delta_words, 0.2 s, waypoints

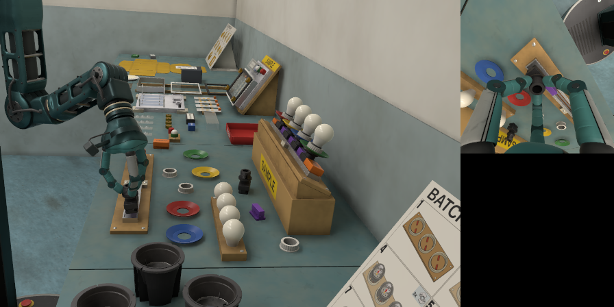R -193 436 929, 10 100 0, -47 5 88, 22, tips 0 -19 152, 16 9 151, -17 10 151. Base. Camera 1318, 2 34 94, 100 -7 0

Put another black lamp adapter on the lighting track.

R down 5 away 1 tipaway 0 close 16t500512494i485494493m514492492 B500500500
